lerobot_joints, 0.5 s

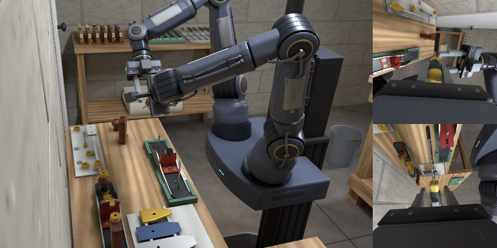R joints -40 16 -37 104 42 67 76, 411 -43 1124, -1 75 -66, -100 -1 0, 46. L joints -18 16 -8 105 44 60 -12, 414 4 1133, 1 -83 -56, 0 -56 83, 29. Torso joints 527. Base. Camera 651 1018 1612, -29 -83 -47, -95 30 6
{"right_j1.pos": -40.2, "right_j2.pos": 16.1, "right_j3.pos": -37.0, "right_j4.pos": 104.0, "right_j5.pos": 42.2, "right_j6.pos": 67.5, "right_j7.pos": 75.8, "right_grip.pos": 41, "left_j1.pos": -18.4, "left_j2.pos": 15.7, "left_j3.pos": -7.8, "left_j4.pos": 105.4, "left_j5.pos": 44.5, "left_j6.pos": 59.6, "left_j7.pos": -12.4, "left_grip.pos": 26, "t1.pos": 526.9, "forward.pos": 0.0, "left.pos": 0.0, "turn_left.pos": 0.0}

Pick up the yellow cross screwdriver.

{"right_j1.pos": -37.3, "right_j2.pos": 11.8, "right_j3.pos": -41.2, "right_j4.pos": 100.4, "right_j5.pos": 31.9, "right_j6.pos": 74.9, "right_j7.pos": 76.7, "right_grip.pos": 41, "left_j1.pos": -47.4, "left_j2.pos": 12.6, "left_j3.pos": -27.8, "left_j4.pos": 101.1, "left_j5.pos": 22.5, "left_j6.pos": 63.6, "left_j7.pos": 49.8, "left_grip.pos": 0, "t1.pos": 526.9, "forward.pos": 0.0, "left.pos": 0.0, "turn_left.pos": 0.0}
